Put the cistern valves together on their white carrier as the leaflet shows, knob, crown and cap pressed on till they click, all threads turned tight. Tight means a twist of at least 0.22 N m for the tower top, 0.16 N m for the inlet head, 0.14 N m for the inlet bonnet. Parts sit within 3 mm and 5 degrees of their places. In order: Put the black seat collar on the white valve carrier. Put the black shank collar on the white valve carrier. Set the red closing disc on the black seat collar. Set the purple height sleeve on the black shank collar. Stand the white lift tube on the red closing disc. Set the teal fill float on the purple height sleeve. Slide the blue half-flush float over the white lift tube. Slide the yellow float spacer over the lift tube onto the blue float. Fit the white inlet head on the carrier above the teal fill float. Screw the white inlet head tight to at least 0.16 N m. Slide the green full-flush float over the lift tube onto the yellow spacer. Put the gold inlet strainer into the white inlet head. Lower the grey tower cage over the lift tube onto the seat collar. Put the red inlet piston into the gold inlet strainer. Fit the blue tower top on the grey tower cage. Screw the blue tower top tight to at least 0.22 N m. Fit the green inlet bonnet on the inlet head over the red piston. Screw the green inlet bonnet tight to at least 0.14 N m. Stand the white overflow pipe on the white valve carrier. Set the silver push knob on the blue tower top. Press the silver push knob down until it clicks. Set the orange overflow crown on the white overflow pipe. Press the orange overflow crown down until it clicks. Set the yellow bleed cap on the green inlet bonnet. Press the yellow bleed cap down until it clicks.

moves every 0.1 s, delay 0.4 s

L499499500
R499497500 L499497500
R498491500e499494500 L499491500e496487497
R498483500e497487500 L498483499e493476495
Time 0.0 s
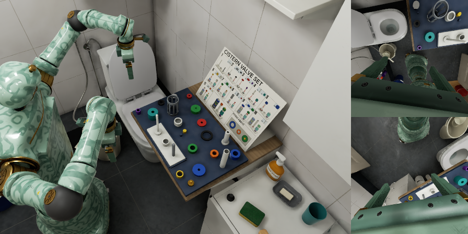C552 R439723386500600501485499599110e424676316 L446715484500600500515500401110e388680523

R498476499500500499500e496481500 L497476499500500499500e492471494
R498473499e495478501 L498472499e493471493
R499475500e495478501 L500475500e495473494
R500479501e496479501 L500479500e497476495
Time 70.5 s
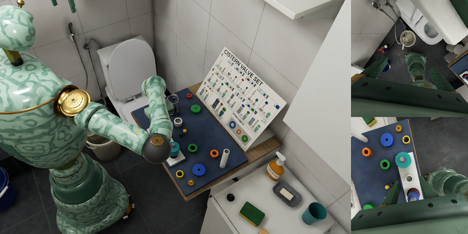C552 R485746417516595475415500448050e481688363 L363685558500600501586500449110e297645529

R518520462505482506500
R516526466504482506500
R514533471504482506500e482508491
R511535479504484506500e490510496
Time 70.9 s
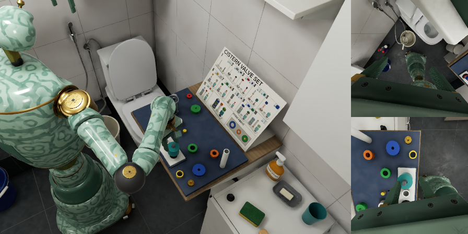C552 R494748399513598487432500427047e462694341 L363685558500600501586500449110e297645529

R506533487503486506500e498508500
R503526493502489504500e501507502
R501517497501493502500
R500508500501497501500
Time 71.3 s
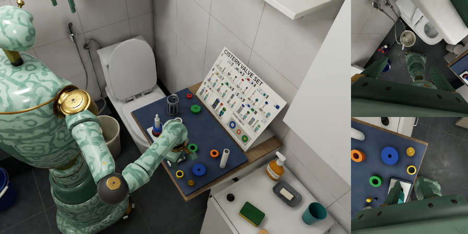C552 R499758386507600496450500413047e450696334 L363685558500600501586500449110e297645529

hold
hold
hold
hold
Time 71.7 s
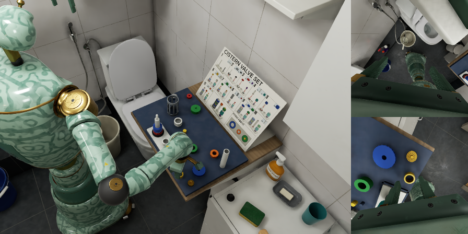C552 R501770383501600500465500406047e450699334 L363685558500600501586500449110e297644529

R500507500
R500514499499500500500
R500514499
R500510500
R500505500
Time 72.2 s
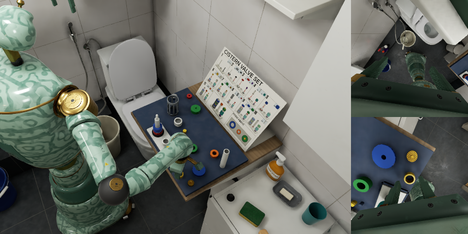C552 R501770383500600500465500406047e450699335 L363685558500600501586500449110e297645529

hold
R499500500
R499500500500500500481
hold
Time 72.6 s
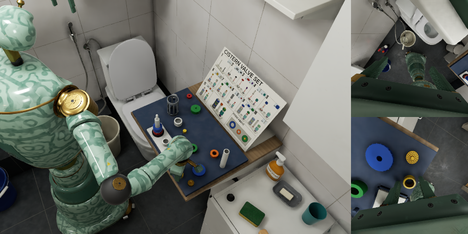C552 R501776383500600499465499406047e451701335 L363685558500600501586500449110e297645529

hold
R500500500500500500495
hold
hold
R500498500
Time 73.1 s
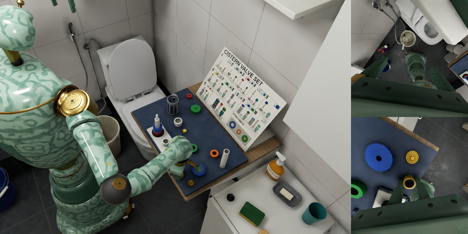C552 R501776383500600499465499406031e451701335 L363685558500600501586500449110e297645529

R500491500500499500500
R499482500500498500500
R498470503500492500500e499488497
R496461507500485500500e500484497
R493458513500480500500e504483499
R491459519500479501500e507483502 Le500500500
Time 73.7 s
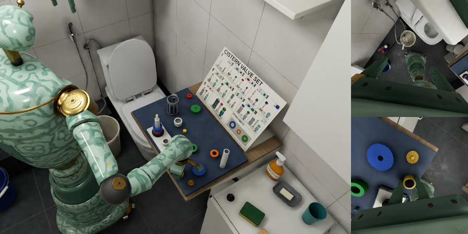C552 R501774383500600499466499406031e451700335 L363685558500600501586500449110e297645529

R488463524500480501500e511487506
R486466529500480500500
R484469532500480500500
R483472534500479501500
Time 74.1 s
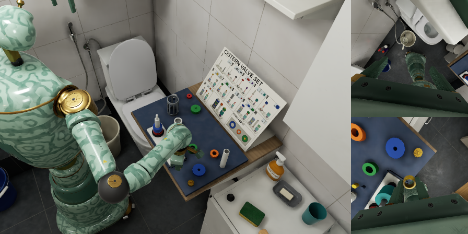C552 R499758387501600500488500401031e451694334 L363685558500600501586500449110e297645529

R482476536500479501500
R482479537500480500500
R481482539500480500500
R481485540501480501500
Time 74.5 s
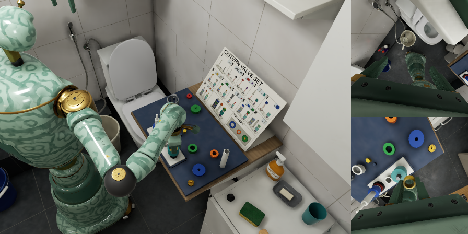C552 R494744399501600499517499401031e456689337 L363685558500600501586500449110e297645529

R481488541501480501500
R481492541500480500500
R480499540500481500500
R482506536501482500500
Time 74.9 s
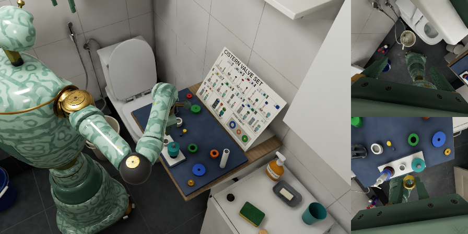C552 R486735415501600499545499411031e467685345 L363685558500600501586500449110e297645529

R488511524501486500500
R494512512500491500500
R498508503500496500500
hold
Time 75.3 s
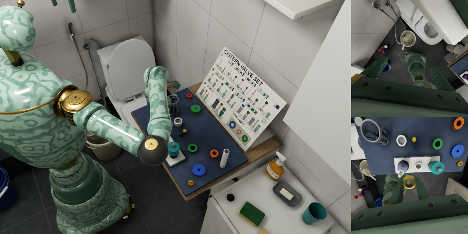C552 R479733433501600499568499427031e479685360 L363685558500600501586500449110e297645529

R500500499501500500500
hold
hold
R500504500499500501500
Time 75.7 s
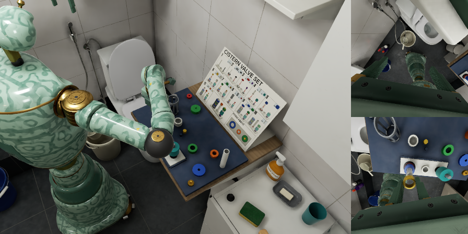C552 R477737437501600500576499435031e483685367 L363685558500600501586500449110e297645529

R500508500498500503500
R501513500497500506500
R501516501495500509500
R501516501494500510500
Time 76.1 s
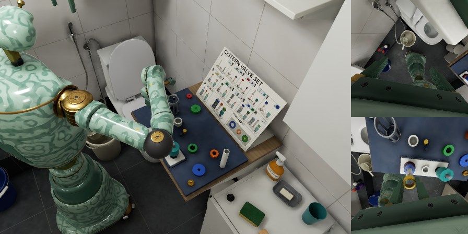C552 R477737437501600500576500435031e483685366 L363685558500600501586500449110e297645529

R501514501495500509500
R501509500497500505500
R500505499
R497501498
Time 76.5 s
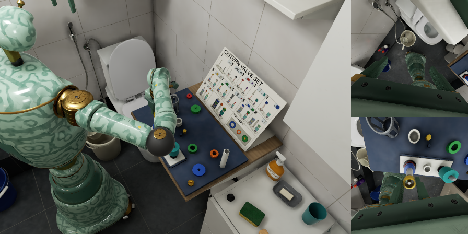C552 R477743438490599494576504435031e484686368 L363685558500600501586500449110e297645529

R496500498500500499500
R498500499503500496500
R499501499505500492500
R499502499506500490500
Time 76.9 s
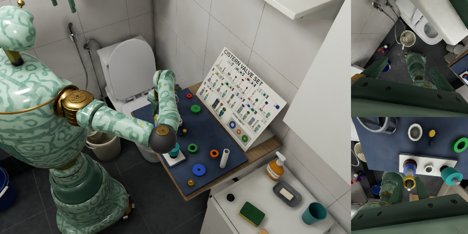C552 R477747438484598491576506435031e485687371 L363685558500600501586500449110e297645529

R499504500506500490500
R500510500504500493500
R501516500502500497500
R500521500
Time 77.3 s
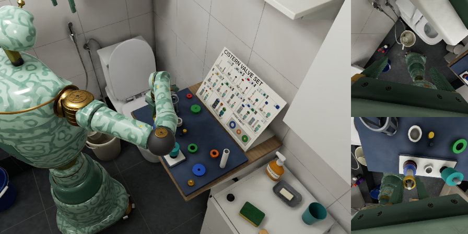C552 R476747437492600495576503435031e484686369 L363685558500600501586500449110e297645529

R500523500
R500519500
R500513500
hold
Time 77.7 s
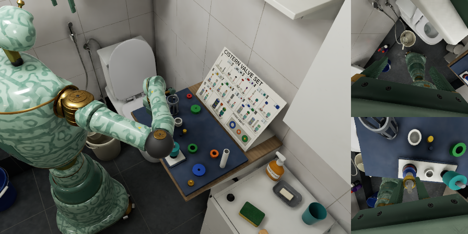C552 R477753437500600500576500435031e483686367 L363685558500600501586500449110e297645529

hold
hold
R500500499501500500510
hold
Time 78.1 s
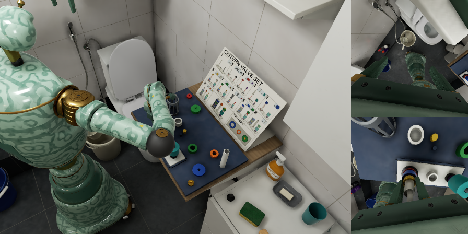C552 R477760437500600500576500436031e484688368 L363685558500600501586500449110e297645529

hold
hold
hold
hold
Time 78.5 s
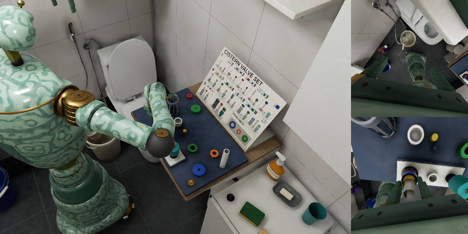C552 R477760437500600500576500435041e484687368 L363685558500600501586500449110e297645529

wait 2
R500494500500499500500
R500485501500496500500
R502472502500491500503
R505461503499485500500
R512457506499481500504
R520461511500480500500
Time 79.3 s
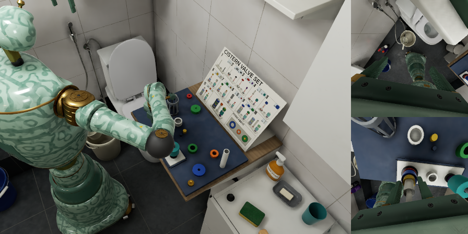C552 R477758437500600501577500436041e484687368 L363685558500600501586500449110e297645529

R527474516500481500504
R531491518500483500500
R532510518500483500503
R531526517500481499500
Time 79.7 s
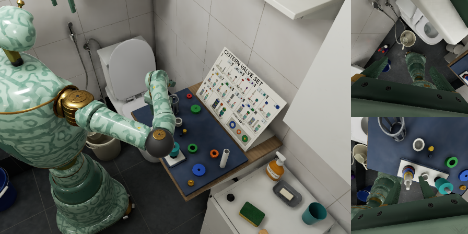C552 R480743439500600500589500455048e483686367 L363685558500600501586500449110e297645529

R526538514500479499500
R519545510500479499500
R511544506500482499500
R505537503500485499500
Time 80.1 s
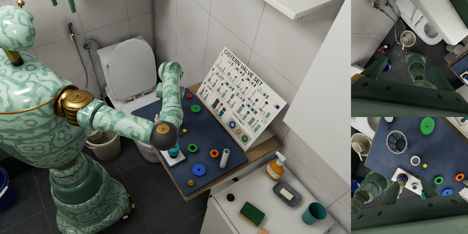C552 R493741446500600500598500480055e486686374 L363685558500600501586500449110e297645529

R502526501501489500500
R501517500501493500500
R500509500
R500503500500499499500
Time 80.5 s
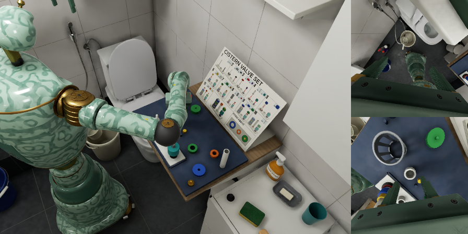C552 R501757450500600499600500505055e489691381 L363685558500600501586500449110e297645529

hold
hold
R499509499
R499518499
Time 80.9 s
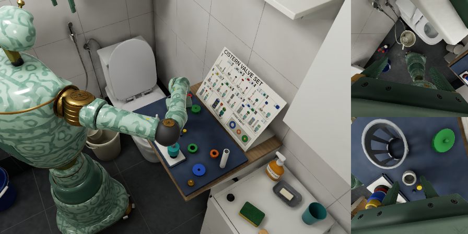C552 R501765450501600500599500517055e489693382 L363685558500600501586500449110e297645529

R500519499
R500514499500500500480
R499507499
hold
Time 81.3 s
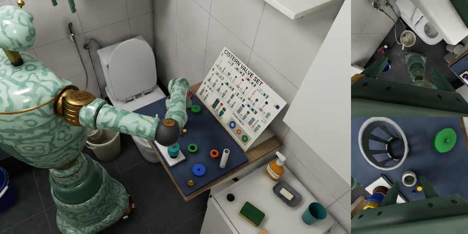C552 R501768450501600500599499517055e489693382 L363685558500600501586500449110e297645529

hold
R500503499500500501494
hold
hold
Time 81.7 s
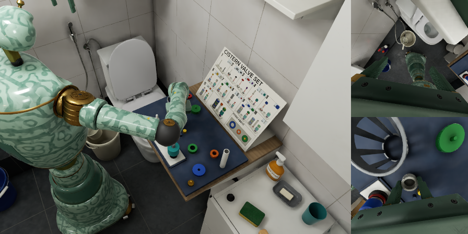C552 R501772450501600500599499517039e489695383 L363685558500600501586500449110e297645529

hold
R500501500
R500495500
R499486499500498500500
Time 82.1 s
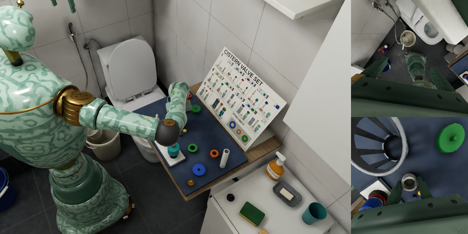C552 R501772450501600500599499517039e489695383 L362685558500600501586500449110e297645529

R499473496500488500500
R498465491500477500500
R498464485500472500500
R498466479499471500500
R497470474499471500500
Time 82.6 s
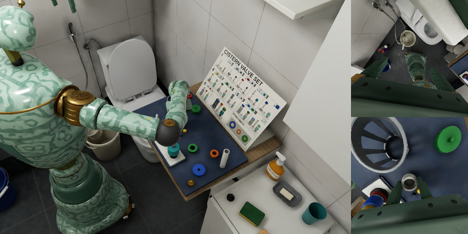C552 R501768450501600500598499520039e489694383 L363685558500600501586500449110e297645529

R496473471500470500500
R496476468500470501500
R496479466499471501500
R496482464499471500500e482494468
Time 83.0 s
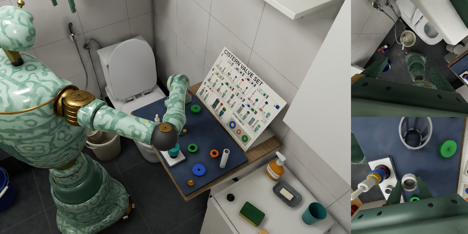C552 R500755444501600500585499552039e487689375 L363685558500600501586500449110e297645529

R496485463499471500500
R495488461500470501500
R495493461499471501500
R496500462499471500500
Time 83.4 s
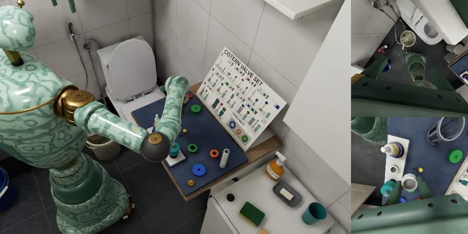C552 R498744430501600500551500586039e481684362 L363685558500600501586500449110e297645529

R497507467500473500500
R497511479500480500500e485497487
R498512489500486500500e493502494
R500508497500493500500
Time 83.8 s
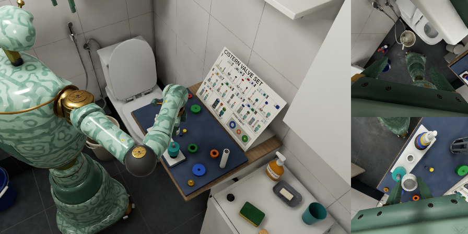C552 R496740414500600500511500599039e471681349 L363685558500600501586500449110e297645529

hold
hold
hold
R500501500
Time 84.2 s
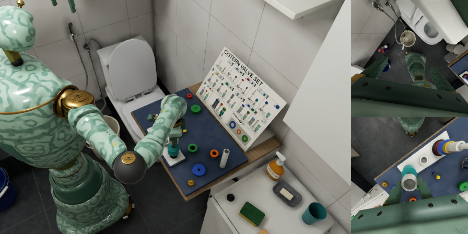C552 R495744406500600500484500599039e463679343 L363685558500600501586500449110e297645529

R501503500
R501504500
R500505500
R499506500
R500507500500503500500
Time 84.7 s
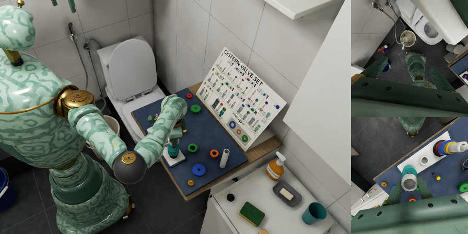C552 R495745406500600500483500599039e463679343 L363685558500600501586500449110e297645529

R500504500500521500500
R501503499500541500500e500507500
R501503499500552500500
R501503499500555500500e499509499
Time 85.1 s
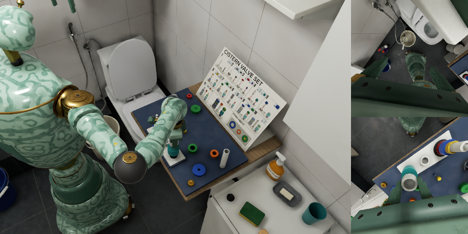C552 R495747406500600500484500599039e464679343 L363685558500600501586500449110e297645529

R501503499500554500500
R500503499500554500500e499510499
R500503499500554500500
R500503499500554500500e499509499
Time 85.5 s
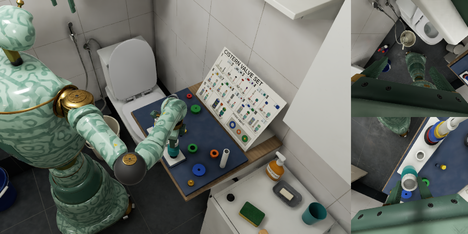C552 R495748406500600500532500595039e464681342 L362685558500600501586500449110e297645529

R500503499500554500500
R500503499500554500500e499512499
R500503499500555500500
R500503499500554500500e499511499
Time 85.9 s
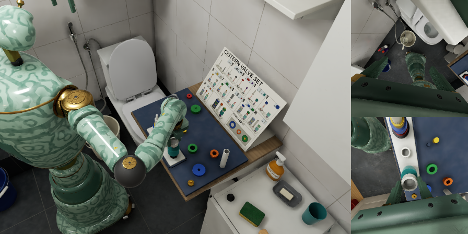C552 R495748406500600500589500545039e463685342 L363685558500600501586500449110e297645529

R499503499500555500500
R499503499500555500500e498513499 Le500501500
R499503499500555500500
R499503499500554500500e499512501
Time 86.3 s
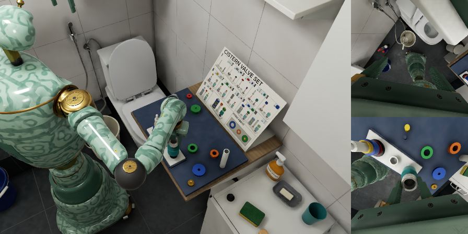C552 R495748406501600500596499471039e463689342 L363685558500600501586500449110e297644529

R499503499500554500500
R499503499500555500500e498515501
R499503500500554500500
R499503500500555500500
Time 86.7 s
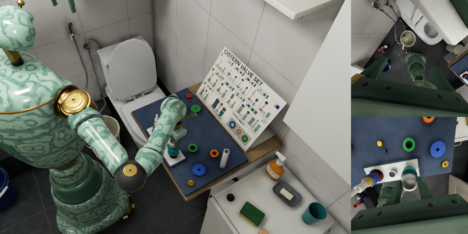C552 R495748406501600500547499412039e463693342 L363685558500600501586500449110e297645529

R499503500501555500500e498514502
R499503500501554500500
R499503500501554500500
R499503501500555501500
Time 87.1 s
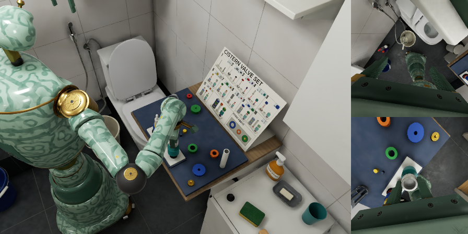C552 R495748406501600499472499404039e462698343 L363685558500600501586500449110e297645529

R499503501500555501500e500505501
R499503501501554500500
R499503501501554500500e498503499
R500503501501551500500
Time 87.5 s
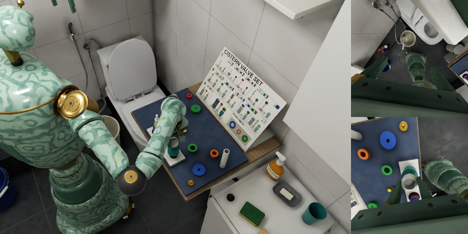C552 R495748406500600499413500451039e462702343 L363685558500600501586500449110e297645529

R500503501500532500500
R500503501500513500500
hold
hold
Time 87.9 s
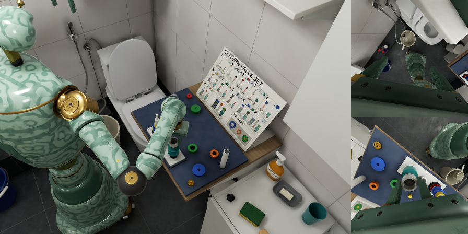C552 R494749406500600499404500527039e462704344 L363685558500600501586500449110e297645529

R500503501500500500510
hold
hold
hold
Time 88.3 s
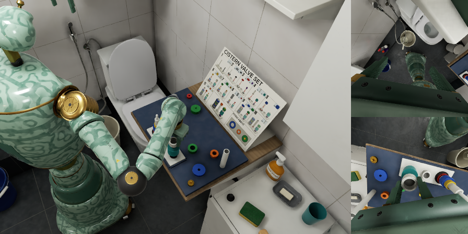C552 R494749406500600499415500553039e462704344 L363685558500600501586500449110e297645529

R499499499501497500500
R499499499501478500500
R500500500500458500500e501490498
R500500500499447500500
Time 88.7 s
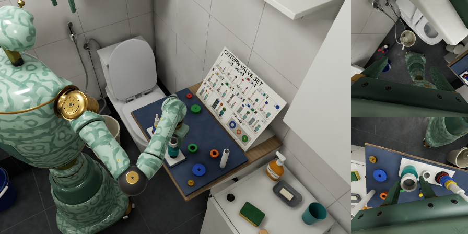C552 R495750407500600499415500553049e462705344 L363685558500600501586500449110e297645529

R500499499500446500500e501488498
R499499499500445500500
R499499499500446500500
R500500499500445500500e501489499
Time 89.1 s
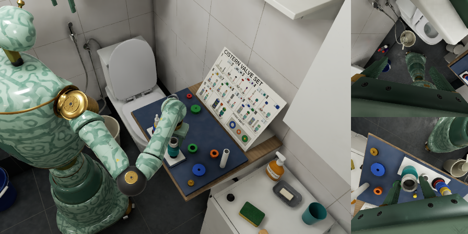C552 R494749406500600500403500525049e462703343 L363685558500600501586500449110e297645529

R500500499500446500500
R500500500500445500500
R500499500500445500500e501489499
R500499500500445500500
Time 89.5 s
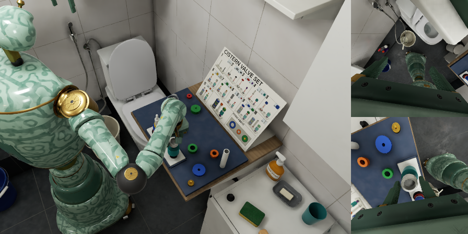C552 R494749406500600499414500449049e463697342 L363685558500600501586500449110e297645529

R500499499500446500500
R499500499500446500500e499491498
R500500500500445500500
R500500500500446500500e501494501
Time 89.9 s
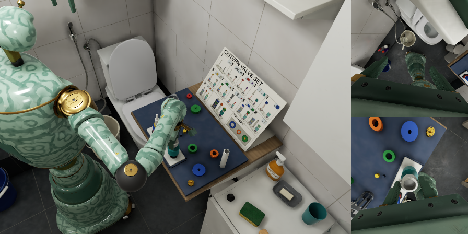C552 R495749406500600499476499403049e463692342 L363685558500600501586500449110e297645529

R500500500500445500500
R500499500501446500500
R499500499500446500500e500491500
R499500499500445500500
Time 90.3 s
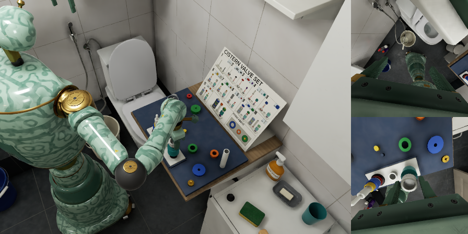C552 R495749406500600500552499415049e463688342 L363685558500600501586500449110e297645529

R500500500500445500500e502493503
R500500500500445500500
R500499500500450500500
R500499500500467500500
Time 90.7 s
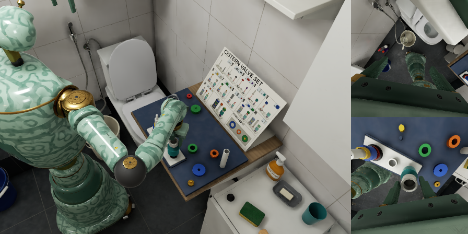C552 R495749406501600500597499477049e463684342 L363685558500600501586500449110e297645529

hold
hold
R500500500500500500486
hold
